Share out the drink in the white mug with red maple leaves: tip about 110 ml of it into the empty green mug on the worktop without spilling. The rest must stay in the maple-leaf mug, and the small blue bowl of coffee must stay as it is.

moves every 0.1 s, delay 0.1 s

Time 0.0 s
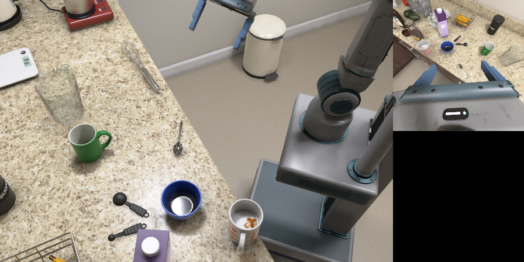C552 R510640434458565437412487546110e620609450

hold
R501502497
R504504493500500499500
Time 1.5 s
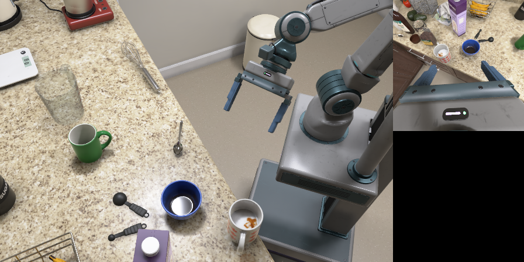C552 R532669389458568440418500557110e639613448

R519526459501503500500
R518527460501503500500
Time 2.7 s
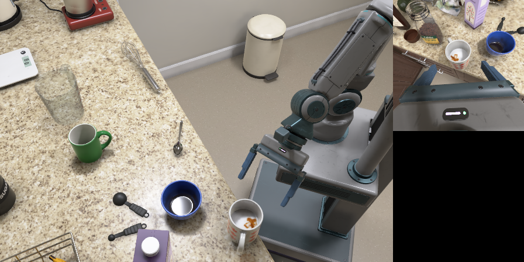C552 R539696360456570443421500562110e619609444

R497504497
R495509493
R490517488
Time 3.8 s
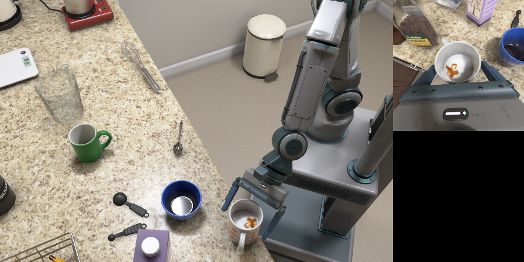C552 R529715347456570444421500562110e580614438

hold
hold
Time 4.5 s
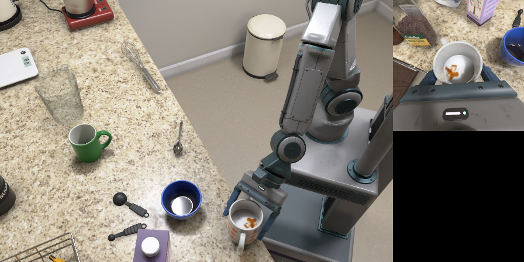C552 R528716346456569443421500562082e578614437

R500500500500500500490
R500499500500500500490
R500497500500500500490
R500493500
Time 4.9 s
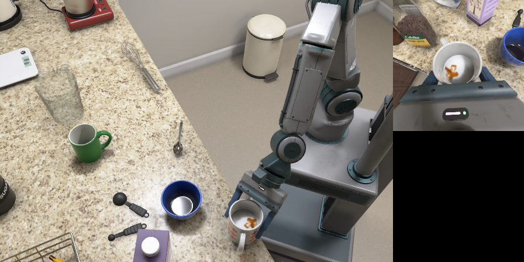C552 R528716346456570443421500562082e578614437

R499485501
R497479502500501501500
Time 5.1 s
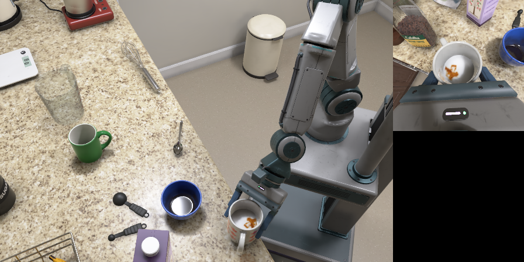C552 R528715346456570443421500562082e580614437

R496479503500502501500
R495483503500502500500
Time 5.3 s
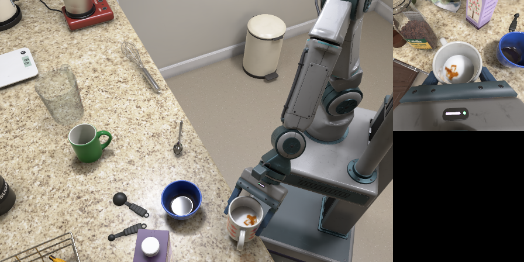C552 R527711346455570444422500562082e585612437

R494486503500502500500
R494487503500502500500
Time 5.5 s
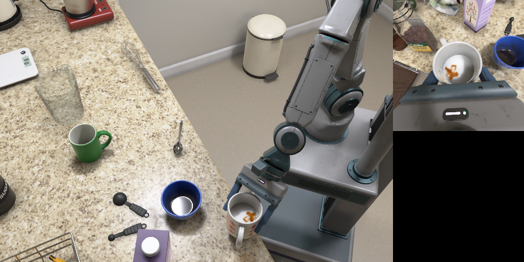C552 R526708347455570444423500563082e590611436

R494487502500502500500
R492486503500503500500
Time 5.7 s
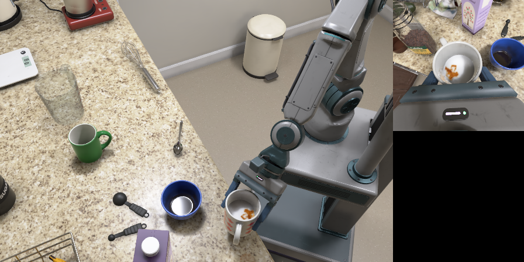C552 R525706347454569445423500564082e592611437

R480482509500506500500
R467479515500509499500e494500508
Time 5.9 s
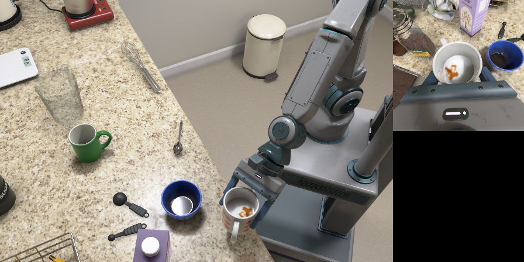C552 R523702348452569446425500566082e592611438

R457483519500512499500e489502503
R452490519499515500500
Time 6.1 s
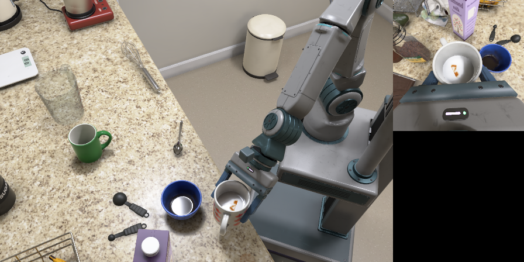C552 R516698351449569450430500571082e590611440

R449493521497516500500
R449494522496516500500
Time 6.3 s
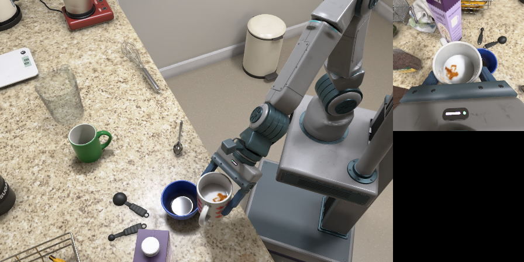C552 R505696355444570455438501579082e587612439

R449496523495516500500
R450497521494516499500
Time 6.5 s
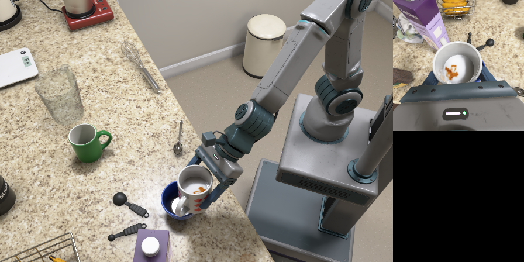C552 R494695360439569460448504586082e582613439

R449496521493516499500
R449494522492516498500
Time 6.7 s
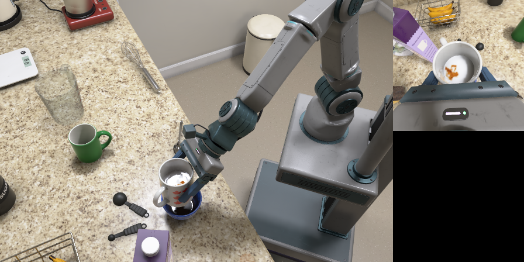C552 R485695363436568464456507590082e577615438

R450491521492516498500
R450489521492516498500
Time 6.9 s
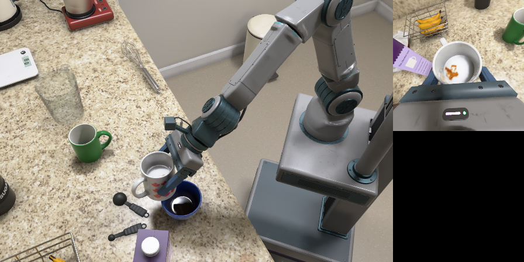C552 R471694369433567469471514595082e571617438

R451488521492515497500
R451488520491514497500
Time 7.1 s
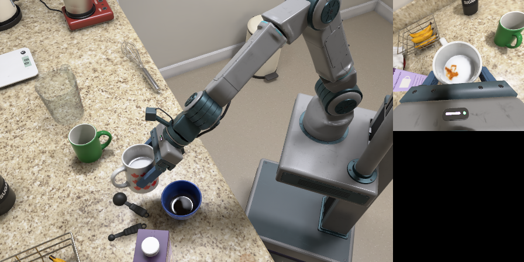C552 R463692372431567473480518596082e565620438

R451489521491513497500
R452491520492512498500
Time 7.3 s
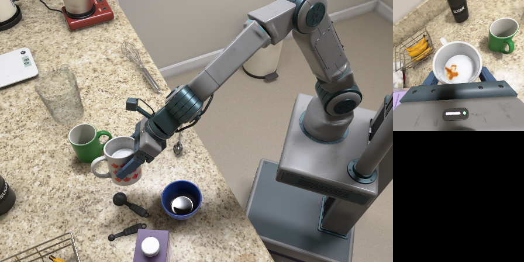C552 R449690378430567477494527596082e558624439

R452493519492509498500
R454496517492507498500
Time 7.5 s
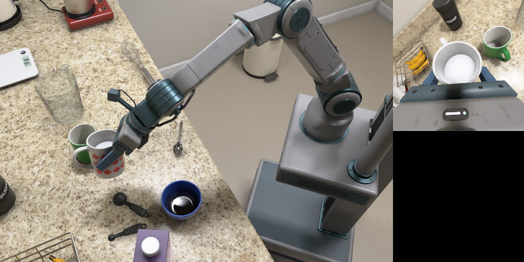C552 R441688381430568479501531595082e551628441

R460497516493506499500
R469497512494504499500
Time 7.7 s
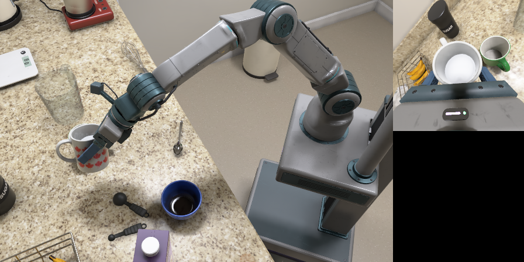C552 R428688386430568479510538592082e544635442

R480497508496503500500
R488498506
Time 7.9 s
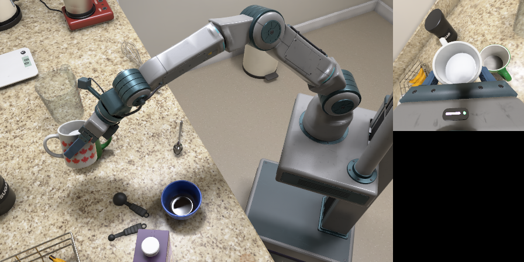C552 R420687389430568479513542590082e538640443

R496498502499500500500
R500497501499500500500
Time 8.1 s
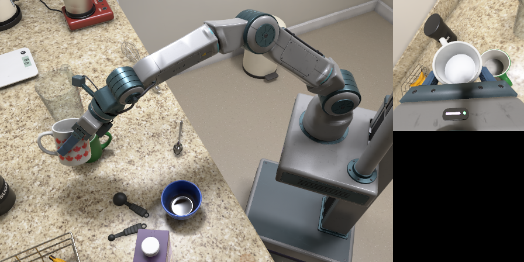C552 R417688390430568479514543589082e536642443

hold
R501498499
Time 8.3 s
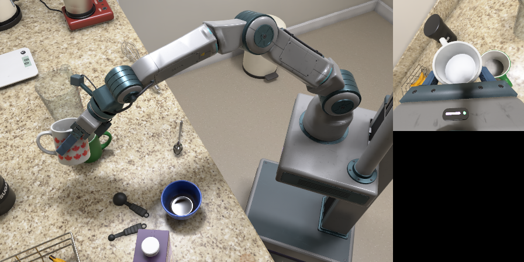C552 R417687390430568478515543589082e536643443

hold
hold
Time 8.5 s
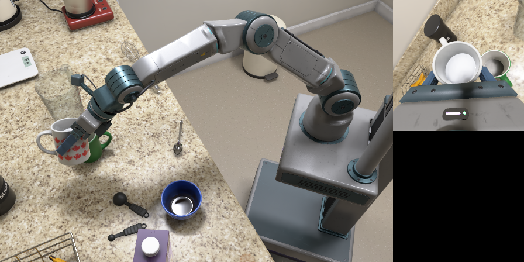C552 R417687390430568478514543589082e536643443

hold
hold
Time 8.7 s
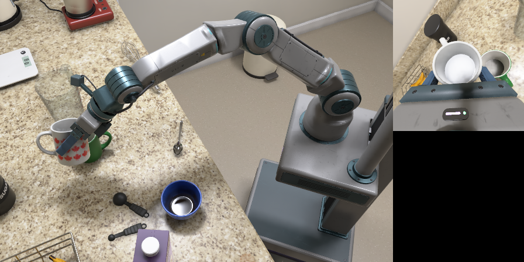C552 R417687390430568478514543589082e536643443

hold
hold
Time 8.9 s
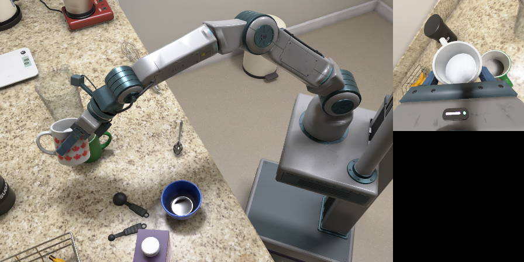C552 R417687390430568478514543589082e536643443

hold
hold
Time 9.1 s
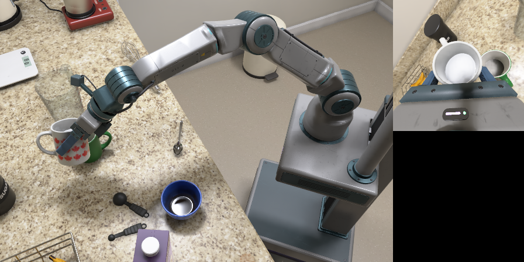C552 R417687390430568478514543589082e536643443

hold
hold
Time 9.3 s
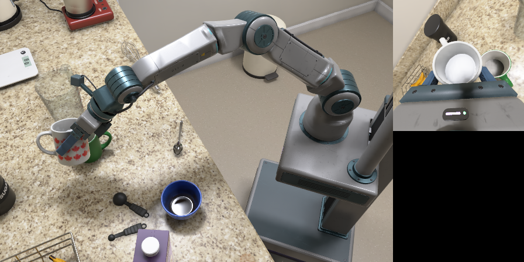C552 R417687390430568478514543589082e536643443

hold
hold
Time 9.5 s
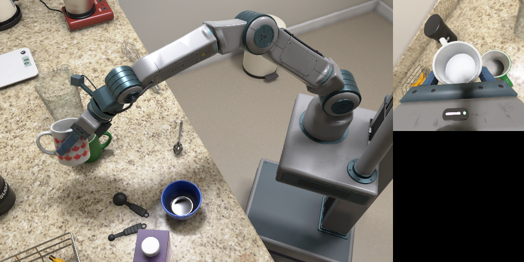C552 R417687390430568478514543589082e536643443

R501498501497500500500
R501498501494500500500
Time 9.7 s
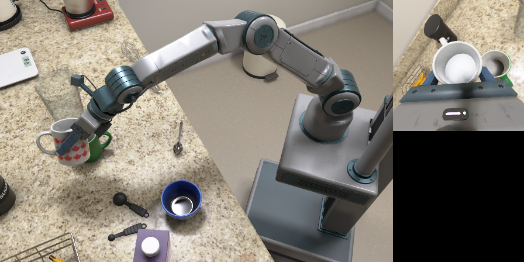C552 R417687390430568478514543589082e536643443

R501499501489500500500
R500499500485500500500e496505524
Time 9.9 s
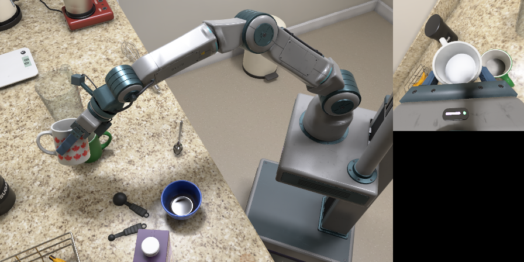C552 R417687390430568476515546588082e536643445

R501501500483500500500
R501502501481501500500e493509531
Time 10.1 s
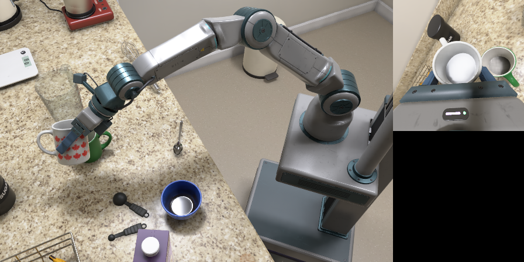C552 R417688390430564468515556581082e535644450

R501501499481500500500
R500501500481500500500
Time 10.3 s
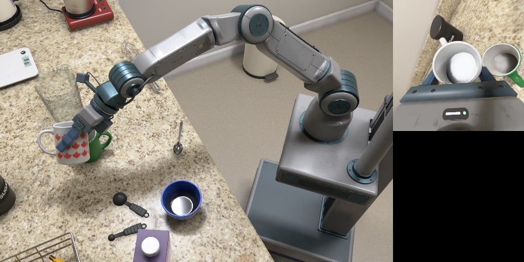C552 R417689390430559460515567573082e534645456

R501500500483500500500e494515527
R501499500485500500500
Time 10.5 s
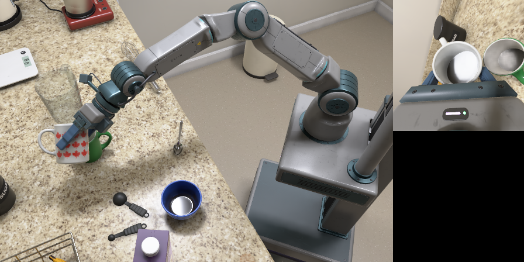C552 R417689390431553452515577563082e533648462

R501498501488500500500
R501498500492500500500
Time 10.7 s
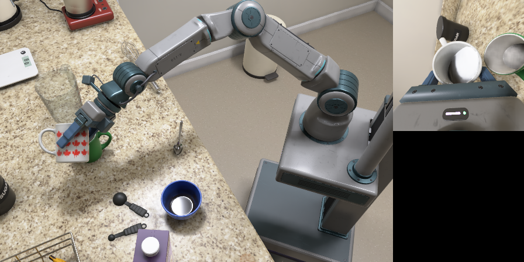C552 R417689390431548446516583554082e532651468

R501497500494500500500
R501498501495500500500
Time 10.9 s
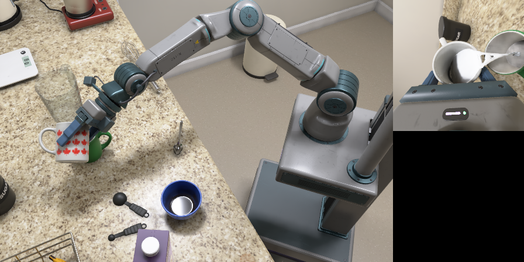C552 R417689390431544443516586548082e531653470

R500498501495500500500
R500498500494500500500
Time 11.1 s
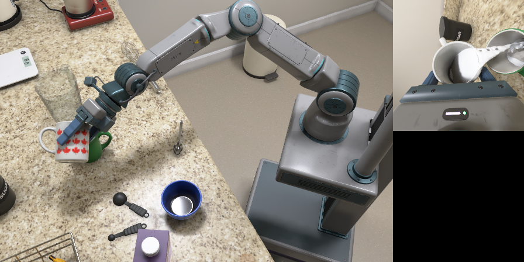C552 R417689390431542441516588545082e531654472

R501498501494500500500
R501498501495500500500
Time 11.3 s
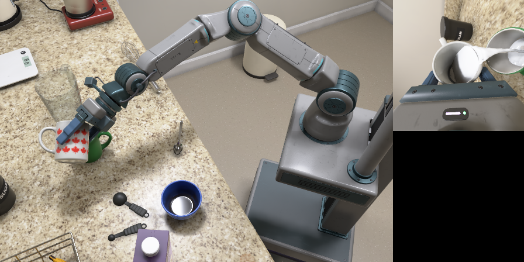C552 R417689390431540440516590541082e530656473

R501497501495500500500e497510510
R501497501495500500500
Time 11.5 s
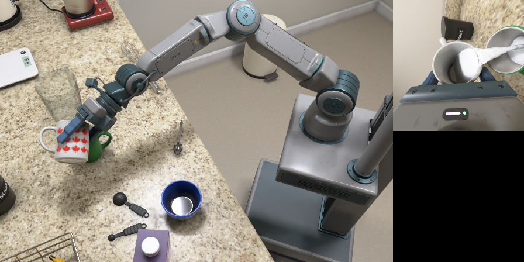C552 R417689390431538438516591538082e530657475

R500498502495500500500
R501497500495500501500
